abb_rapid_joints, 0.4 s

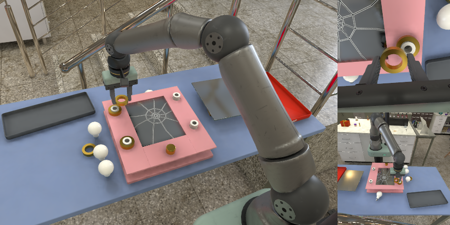R joints -13 46 16 76 -14 59 32, 616 235 974, 0 0 -100, 2 100 0, 47. Torso joints 560. Base. Camera -72 414 1626, 62 -34 -71, -41 -91 8
MoveAbsJ [-12.6,45.9,16.0,76.5,-13.6,59.4,32.3], vmax, fine, tool0;
g_MoveTo 47.2;
Set_torso [559.6];
Set_base [0.0,0.0,0.0];

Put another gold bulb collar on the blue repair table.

MoveAbsJ [-21.9,54.2,15.2,61.8,-13.8,65.4,38.2], vmax, fine, tool0;
g_MoveTo 37.2;
Set_base [0.0,-0.2,0.0];
